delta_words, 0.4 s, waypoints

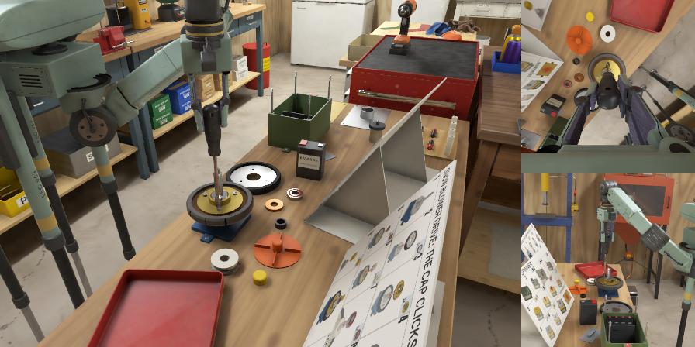R -97 282 660, -2 100 2, -99 -1 -16, 31. Base. Camera 570, -1 53 85, 100 2 0

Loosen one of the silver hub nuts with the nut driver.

R left 1 near 1 cw 54 close 9 B500500500
